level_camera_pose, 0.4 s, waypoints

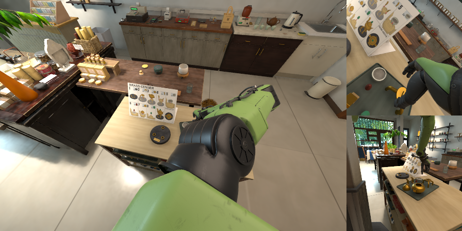R 184 744 495, 10 99 -2, -21 4 98, 72, tips 15 3 125, 24 90 125, 6 90 125, -10 40 66. Base. Head -58 54. Camera 873, 0 81 59, 100 0 0
R546686374510599498479504598072t500500500i500500500m500500500r500500500 B500500500 E500500

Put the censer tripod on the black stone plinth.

R557692378504600498483503598071 E501500
